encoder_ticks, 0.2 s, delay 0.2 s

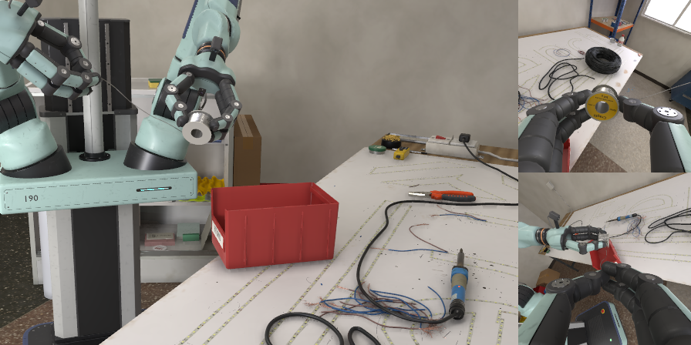R joints -19 44 -36 49 -80 -123 -104, 691 -71 378, -4 81 -59, 78 -34 -52, 0, tips 0 -3 174, 15 4 176, -15 6 177. L joints -15 12 -4 115 24 0 64, 696 120 299, 78 -34 -52, -21 -93 30, 33, tips 0 27 176, 15 -28 177, -15 -29 178. Torso joints 471. Camera 1752 -156 520, -90 34 -28, 34 94 3
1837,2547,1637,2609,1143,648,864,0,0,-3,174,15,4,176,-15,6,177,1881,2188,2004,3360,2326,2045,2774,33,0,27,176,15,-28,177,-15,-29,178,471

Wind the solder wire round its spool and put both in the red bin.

1836,2551,1640,2604,1142,646,870,0,0,12,166,15,-8,171,-15,-7,171,1874,2189,1996,3360,2284,2045,2730,18,0,19,173,15,-21,176,-15,-21,176,471
